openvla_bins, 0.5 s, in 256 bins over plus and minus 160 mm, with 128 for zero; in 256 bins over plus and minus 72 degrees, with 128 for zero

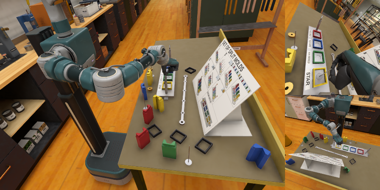R 153 -122 958, 14 72 68, 67 -57 47, 0, tips 17 39 106, 20 51 107, 6 44 71, -9 40 63, -21 39 57. Base. Camera 1481, -14 -77 -62

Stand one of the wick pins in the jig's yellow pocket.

122 128 127 130 133 122 0 128 128 128 128 128 128 128 128 127 128 128 128 128 128 128 128 128 128
